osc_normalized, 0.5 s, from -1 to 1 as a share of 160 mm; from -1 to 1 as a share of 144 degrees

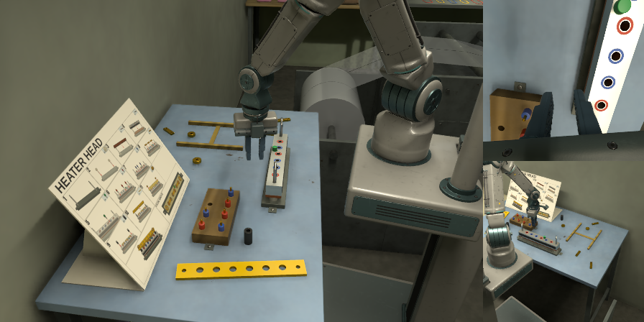R 431 109 117, 0 0 -100, -91 -41 0, 24. Base. Camera 162 1023 702, 27 -80 -54, -95 -32 -1

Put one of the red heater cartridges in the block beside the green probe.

[0.161, 0.664, -0.128, -0.001, -0.002, 0.087, 0.56, 0.000, 0.000, 0.000]
